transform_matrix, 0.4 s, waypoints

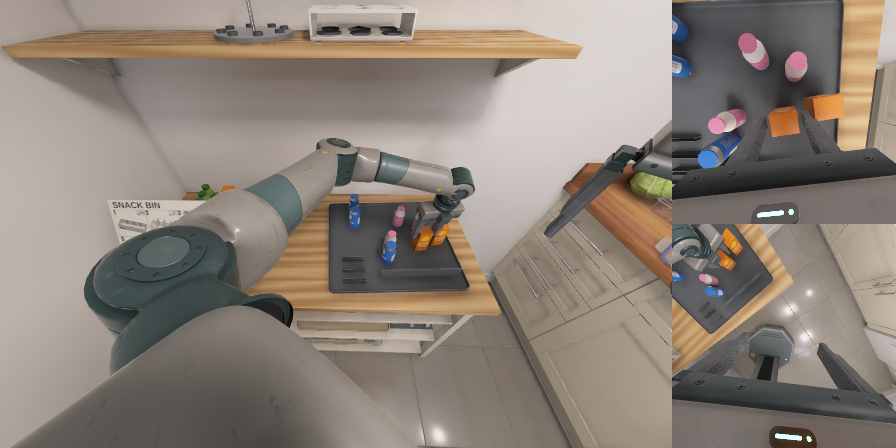R 515 -87 456, 0 0 -100, 0 -100 0, 128. L 719 210 90, 10 14 -98, 80 -59 0, 64. Base. Head 45 47. Camera 114 57 715, 48 48 -73, 71 -71 0
right matrix: 1.000 -0.001 -0.002 0.515 -0.001 -1.000 -0.001 -0.087 -0.002 0.001 -1.000 0.456; gripper: 0.128
left matrix: 0.586 0.804 0.102 0.719 0.791 -0.594 0.144 0.210 0.176 -0.004 -0.984 0.090; gripper: 0.064
base: 0.000 0.000 0.000
head: 0.786 0.818

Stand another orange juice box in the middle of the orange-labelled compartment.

right matrix: 1.000 -0.001 -0.002 0.515 -0.001 -1.000 -0.002 -0.087 -0.002 0.002 -1.000 0.456
left matrix: 0.586 0.803 0.106 0.719 0.791 -0.596 0.142 0.210 0.177 0.001 -0.984 0.090; gripper: 0.037
base: 0.000 0.000 -0.001
head: 0.783 0.817
